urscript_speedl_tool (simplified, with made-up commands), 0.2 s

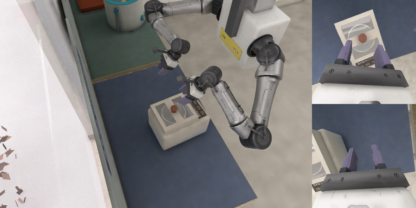R 8 954 901, -57 81 -15, -26 0 97, 38. L 109 883 669, -59 81 5, 8 0 100, 56. Base. Camera 1206, -2 82 58, 100 2 0

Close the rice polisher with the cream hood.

halt
